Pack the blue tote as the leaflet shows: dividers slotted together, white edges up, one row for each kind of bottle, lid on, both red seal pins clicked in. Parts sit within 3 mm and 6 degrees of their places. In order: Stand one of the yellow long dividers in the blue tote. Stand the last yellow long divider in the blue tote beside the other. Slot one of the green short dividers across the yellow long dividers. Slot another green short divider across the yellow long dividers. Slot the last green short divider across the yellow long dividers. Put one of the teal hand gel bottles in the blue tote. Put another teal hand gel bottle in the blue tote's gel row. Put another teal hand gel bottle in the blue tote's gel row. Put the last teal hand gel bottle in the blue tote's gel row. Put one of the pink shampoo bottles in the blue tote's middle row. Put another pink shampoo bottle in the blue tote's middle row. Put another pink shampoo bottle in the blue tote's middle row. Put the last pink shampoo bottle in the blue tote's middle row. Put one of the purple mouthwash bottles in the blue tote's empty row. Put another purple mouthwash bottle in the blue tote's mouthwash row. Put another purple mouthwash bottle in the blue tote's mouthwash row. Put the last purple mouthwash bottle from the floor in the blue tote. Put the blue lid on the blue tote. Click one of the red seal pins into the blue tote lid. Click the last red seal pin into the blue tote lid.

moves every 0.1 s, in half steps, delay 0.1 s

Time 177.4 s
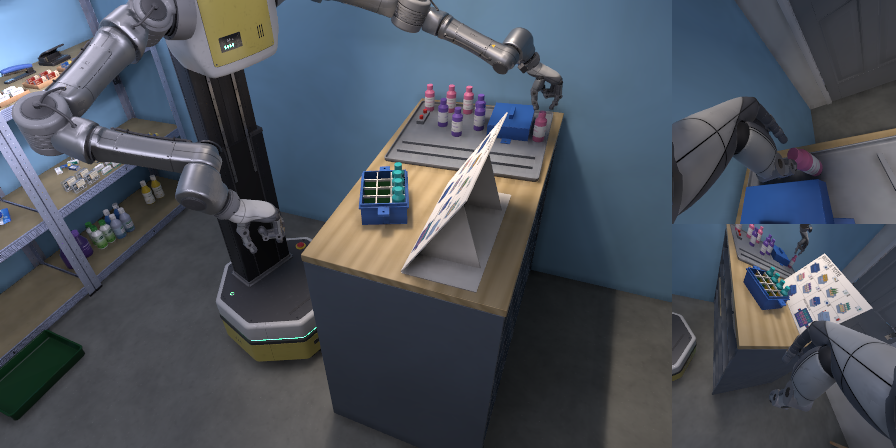C538 R438679465500600500591500541031t513518634i516583635m507547580r489544571e338597478 L652687619500600501400500509018t515473635i516426636m507453580r489456571e547610650

L493496540500496500500 B500500489
L495496536498496499500 B500500490
L495498532 B500500491
L497496526500498500500 B500500492
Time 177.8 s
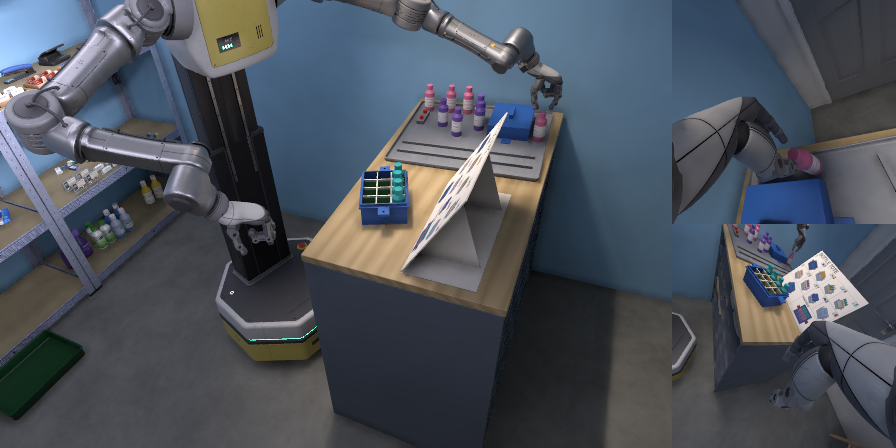C538 R433679464500600500593500538031t513518634i516583635m507547580r489544571e333597480 L652687619500600500400500509018t515473635i516426636m507453580r489456571e548610653

L495498520500498500500 B500500494
L495498513500498500500 B500500496
hold
L498496503
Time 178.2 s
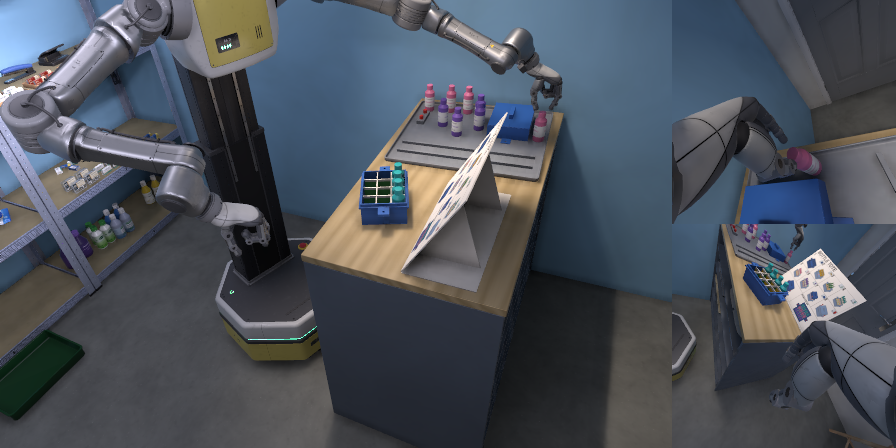C538 R431679463500600500593500536031t513518634i516583635m507547580r489544571e331597481 L652687618500600500400500509018t515473635i516426636m507453580r489456571e548609653

hold
hold
L495498501
L493508500
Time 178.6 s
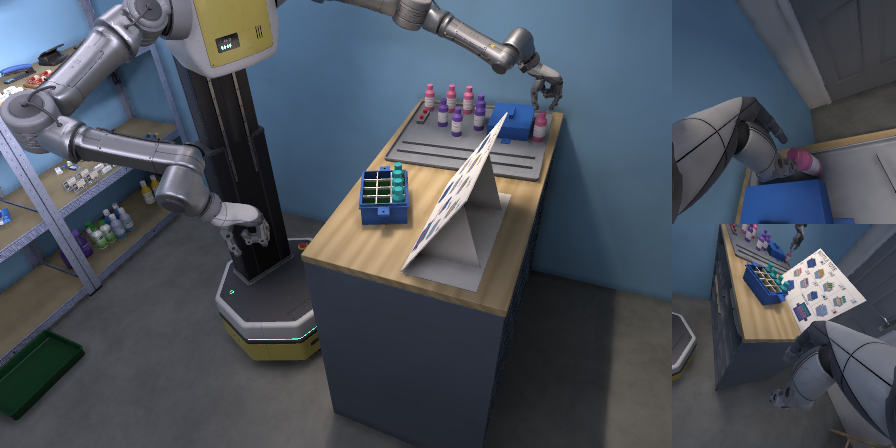C538 R431679463500600500593500536031t513518634i516583635m507547580r489544571e332597480 L652687618500600500400500509018t515473635i516426636m507453580r489456571e548609653

L493518500
L493524500
L495524501t501497500i500502500
L496516500t501494500i500505500
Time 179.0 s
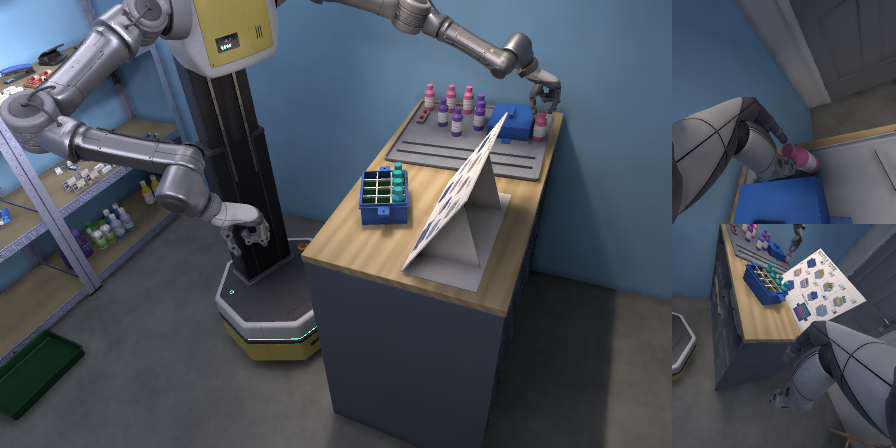C538 R431679463500600500593500536031t513518634i516583635m507547580r489544571e332597480 L652693619500600500400500509017t515472635i516426636m507453580r489456571e547612649

L496506500t501494500i500505500
Lt501495500i500506500
Lt501495500i501506500
Lt501495499i501505499
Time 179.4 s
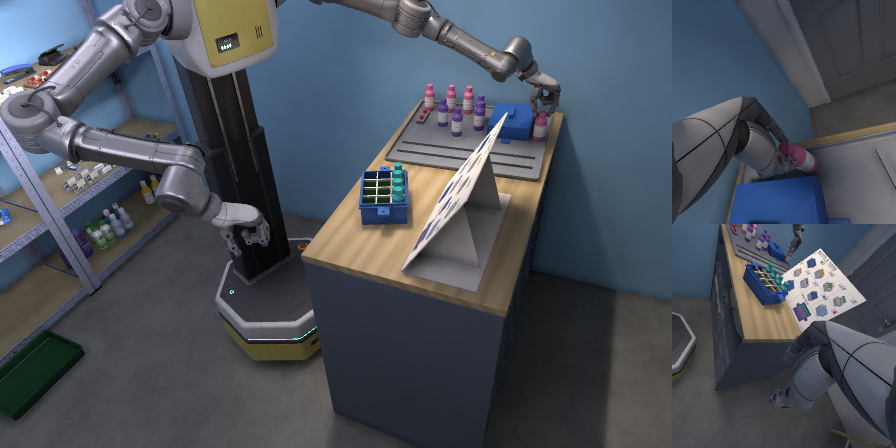C538 R431679463500600500593500536031t513518634i516583635m507547580r489544571e332597481 L652694618500600500400500509009t516467635i516431636m507453580r489456571e547613647

Lt501485495i502514495m500500498r500500498
Lt502476491i503522491m500500496r500500497
L495494501t503474490i504525490r500500497
L495472501500502500500t503474490m500500497r500500497
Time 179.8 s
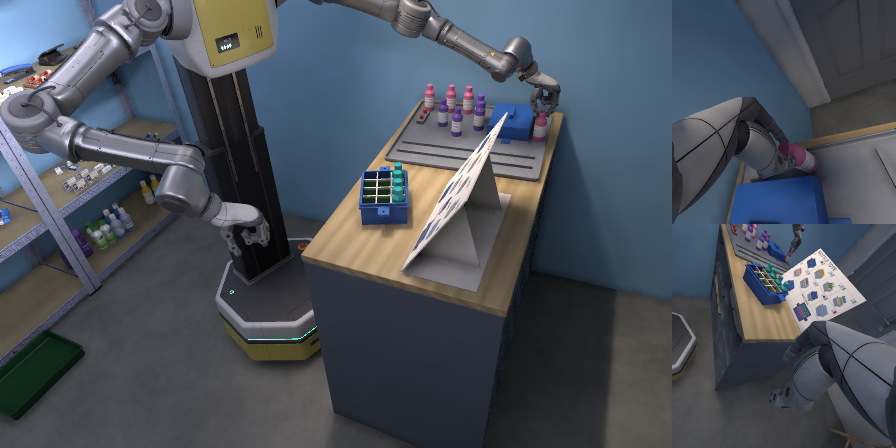C538 R431679463500600500593500536031t513518634i516583635m507547580r489544571e332597480 L652694618500600500400500509007t516465634i516432635m507453577r489456568e547613648

L495444501500506500500t503474490m500500497r500500497
L493414500498510499500t502475490m500500497r500500497
L484400496498512499500t502475490m500500497r500499497
L461410480499514502500t502475490m500500497r500499497
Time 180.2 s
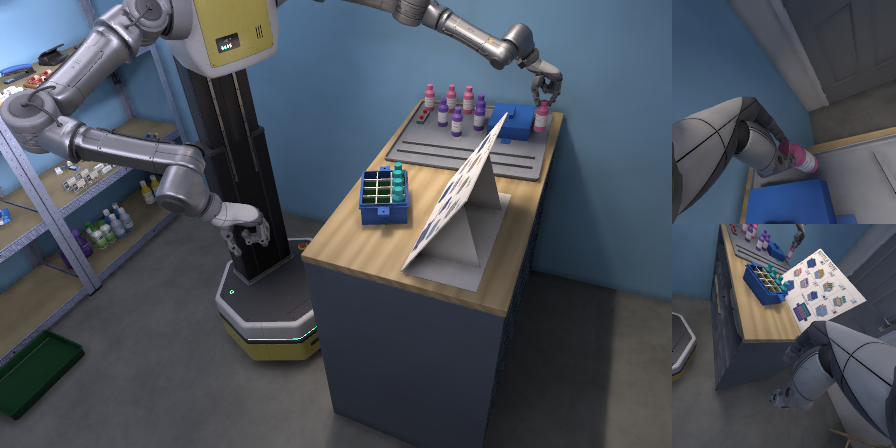C538 R431679463500600500593500536031t513518634i516583635m507547580r489544571e331597481 L651678618501600500401501515007t516465634i516432635m507452573r489456565e548605662

L435432460499514502500t502475491m500500497r500499497e501450563
L418458446499514502500t502475491m500500497r500499497e496464551
L408478443499514502500t502475491m500500497e492486539
L405488441499514502500t502475490m500499497r500499498e490498529
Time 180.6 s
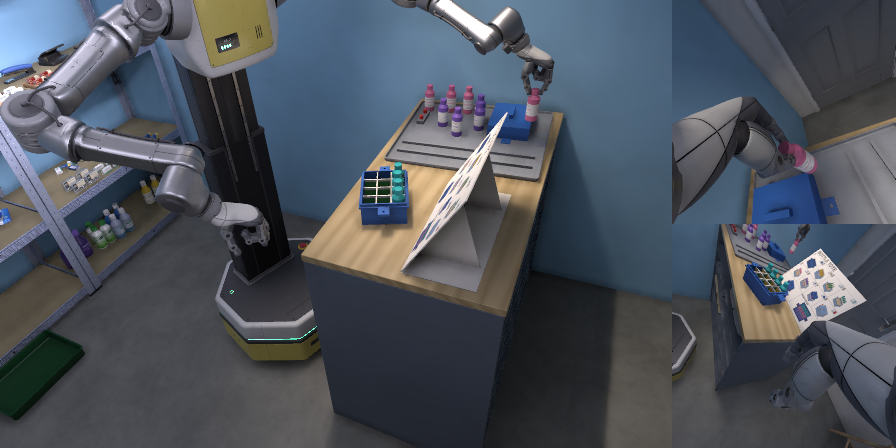C538 R431679463500600500593500536031t513518634i516583635m507547580r489544571e332597480 L635669608501600500403501525007t516465634i516433635m507452570r489454561e547597675

L406490439499512502500t502475490r500499499e495496518
L406490439499512502500t502475490
L403492440500514504500t502475491
L404490438500514504500t502475491i504525490
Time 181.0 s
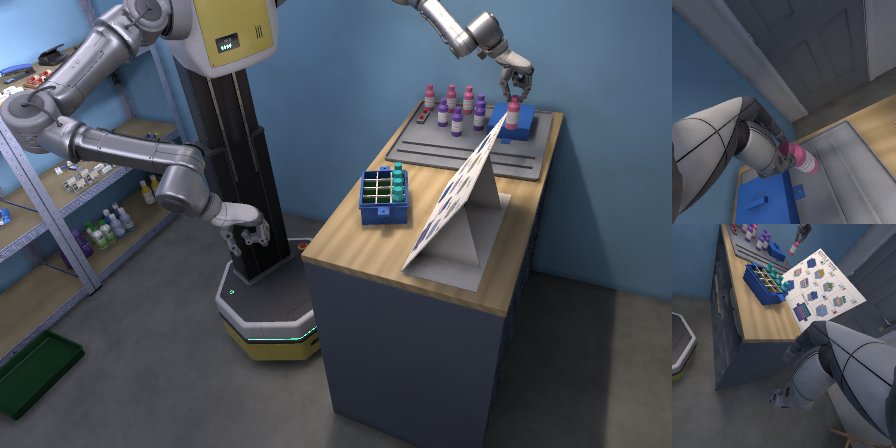C538 R431679463500600500593500536031t513518634i516583635m507547580r489544571e332597480 L615667595501600500406501534007t516465634i516432635m507451568r489454560e546597679

L406490439499512502500t502475491
L406490439499512502500t502475491
L405492441499514502500t502475490
L405490441499514502500t502475490e504516477
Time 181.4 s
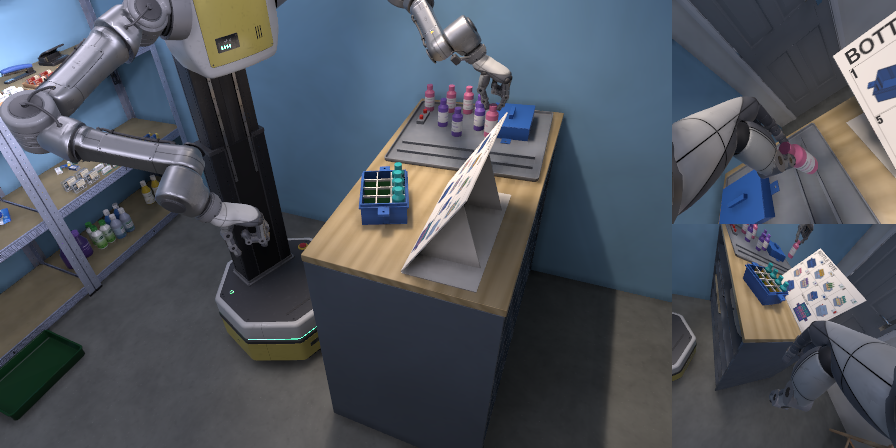C538 R431679463500600500593500536031t513518634i516583635m507547580r489544571e332597480 L596666582501600500410501543007t516465634i516433635m507451568r489454560e545600678

L405492441501512503500t502475490e506516469
L408490440502512501500t502475491
L408490440500514500500t502475491
L408490440499514502500t502475491
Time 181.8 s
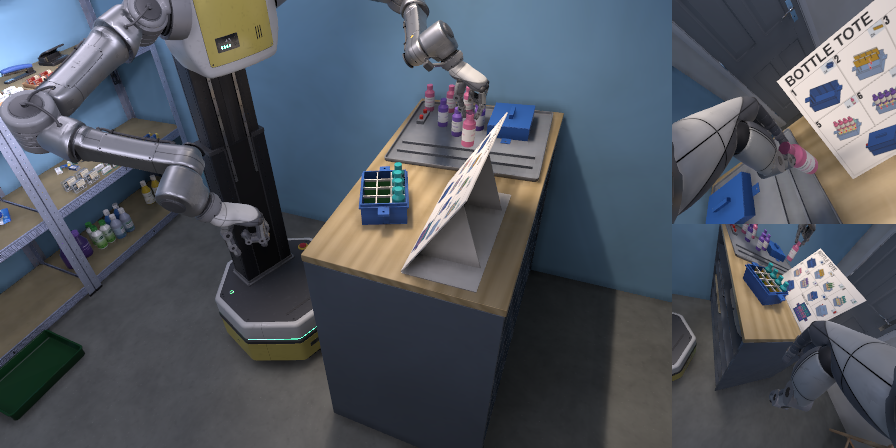C538 R431679463500600500593500536031t513518634i516583635m507547580r489544571e332597480 L576664569501600500414501551007t516465634i516433635m507451568r489454560e546605671

L408490440499512502500t502475491
L407490442500512500500t502475491e502530444
L407490442500512500500t502475491e501528438
L407490442501512503500t502475491e499530433
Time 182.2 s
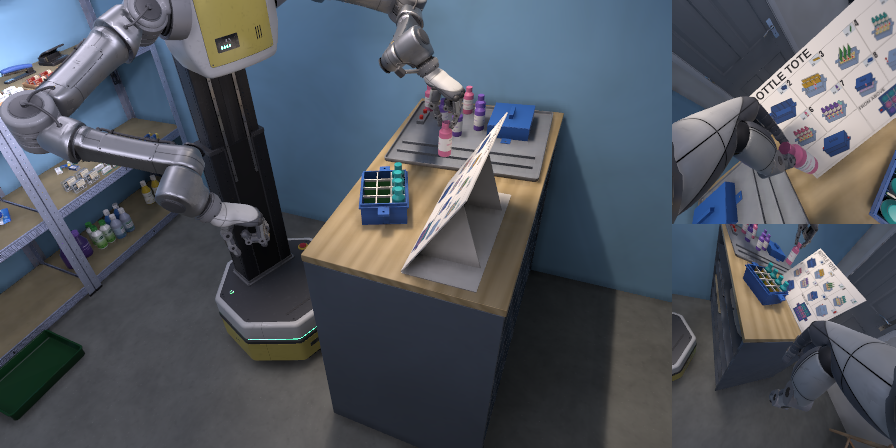C538 R431679463500600500593500536031t513518634i516583635m507547580r489544571e332597480 L556662556501600500419501558007t516465634i516433635m507451568r489454560e546611660

L407492442501514503500t502475491e496532431
L408492443500514500500t502475491e493530424
L409490441500512500500t502475491e490528421
L409490441500512500500t502475491e487528419
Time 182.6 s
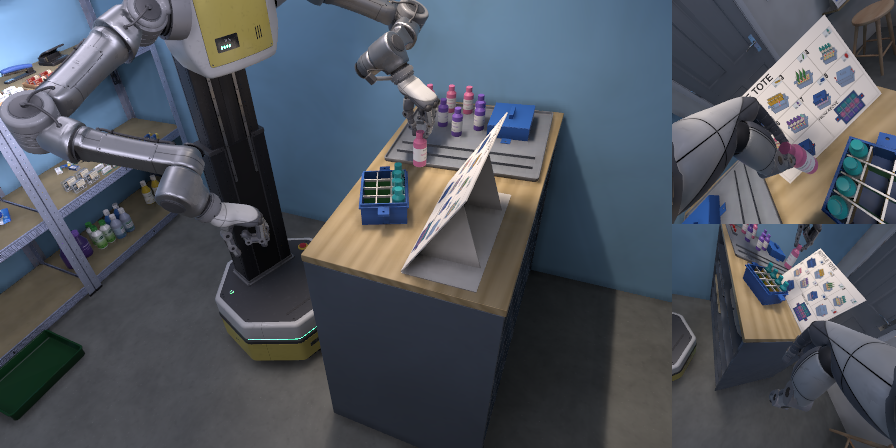C538 R430679463500600500593500536031t513518634i516583635m507547580r489544571e332597480 L536661543500600500425500566007t516465634i516433635m507451568r489454560e544618645

L408492443499512502500t502475491e482526418
L414500449499512502500t502475491e479524424
L423512453500514500500t502475491e476524433
L444530465500512500500t502475491e478524455
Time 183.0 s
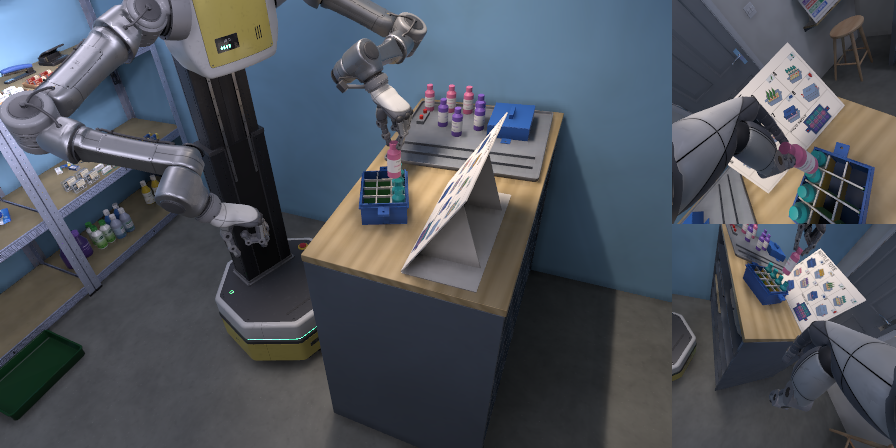C538 R430679463500600500593500536031t513518634i516583635m507547580r489544571e332597480 L517661531500600500431500573007t516465634i516433635m507451568r489454560e540624629

L464544479499510502500t502475491
L482546492499508502500t502475491
L493538500499506502500t502475491
L500522504t502475491
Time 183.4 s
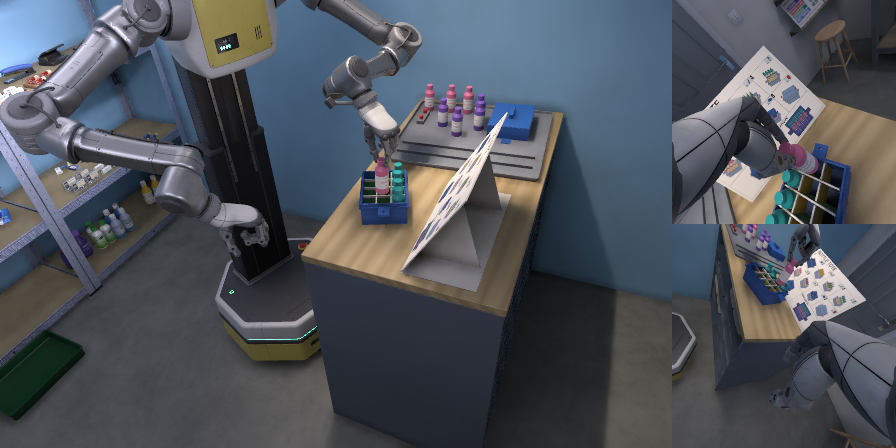C538 R430679463500600500593500536031t513518634i516583635m507547580r489544571e332597480 L512671527500600500436500577007t516465634i516433635m507451568r489454560e536628627

Lt502475491
L501498503498502499500t502475491
Lt502475491
Lt502475491
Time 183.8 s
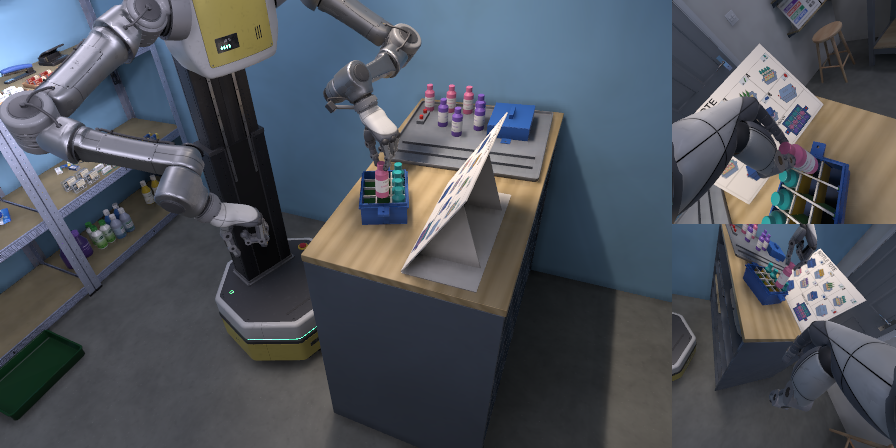C538 R430679463500600500593500536031t513518634i516583635m507547580r489544571e332597481 L512672527500600500437500577007t516465634i516433635m507451568r489454560e536629627

L501500503t502475491
L500506504498498499500t502475491
L498514503498500496500t501475491
L498518503t501475491
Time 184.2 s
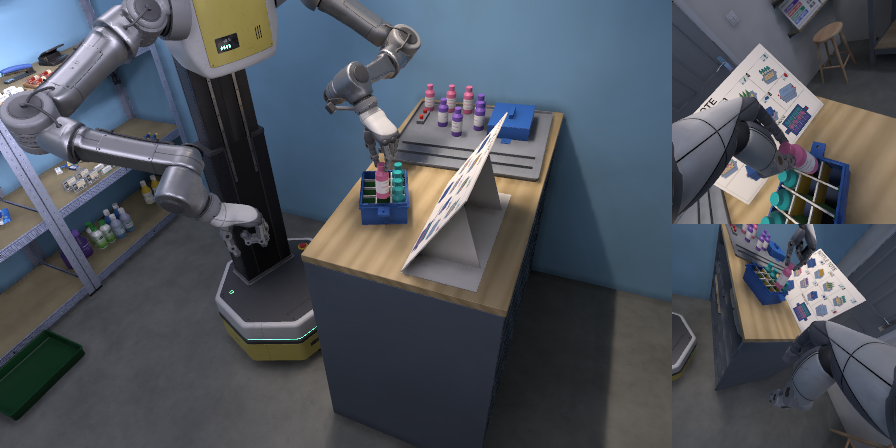C538 R430679463500600500593500536031t513518634i516583635m507547580r489544571e332597480 L512674527501600499436501577007t516465634i516433635m507451568r489454560e535630628

L500522504498500499500t501475491
L500524504t501475491
L500526504t501475491
L499534502t501475491e493508500
